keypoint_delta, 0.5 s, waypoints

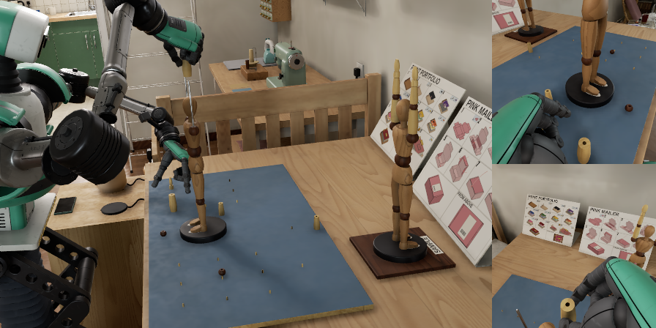R -147 218 1221, -9 82 56, 99 0 17, 6, tips 16 32 124, 15 61 125, 7 45 63, -10 42 56, -22 41 51. L -250 600 1422, -29 82 -50, -86 0 51, 71, tips 15 12 123, 15 -105 124, 6 -44 75, -10 -40 66, -21 -40 59. Base. Camera 679, -3 36 93, 100 7 0

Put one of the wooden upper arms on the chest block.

R501518496504495508493495506t501512497i501489497m500500500r500500500l501499500 L502507491532500481468500519t500472501i499524501m500500500r500500500l500500500 B500500500
